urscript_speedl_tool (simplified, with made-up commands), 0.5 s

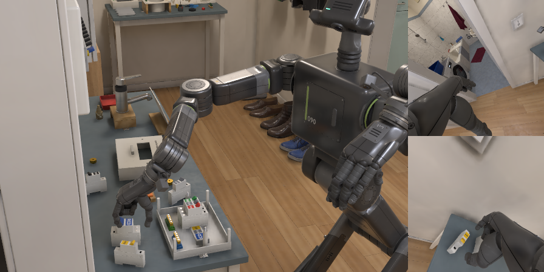R -183 858 1184, 0 100 -1, -100 0 -3, 38, tips 15 10 124, 15 83 125, 6 43 74, -10 41 66, -21 39 60. L 289 544 864, 0 100 1, 85 0 52, 96, tips 15 12 123, 21 -106 124, 4 -106 125, -13 -107 122, -28 -104 102. Base. Camera 991, 0 45 89, 100 -1 0

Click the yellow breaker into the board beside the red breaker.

right: speedl(in_tool([0.007, 0.026, 0.048, -0.01, 0.00, 0.34]), a=5)
right: rq_move(154)
right: set_thumb([0.000, 0.000, 0.000])
right: set_index([0.000, 0.000, 0.000])
right: set_middle([0.000, 0.000, 0.000])
right: set_ring([0.000, 0.000, 0.000])
right: set_little([0.000, 0.000, 0.000])
left: speedl(in_tool([0.000, 0.000, 0.000, 0.00, 0.00, 0.00]), a=5)
left: rq_move(0)
left: set_thumb([0.000, 0.000, 0.000])
left: set_index([0.000, 0.000, 0.000])
left: set_middle([0.000, 0.000, 0.000])
left: set_ring([0.000, 0.000, 0.000])
left: set_little([0.000, 0.000, 0.000])
set_base([0.000, 0.000, 0.000])
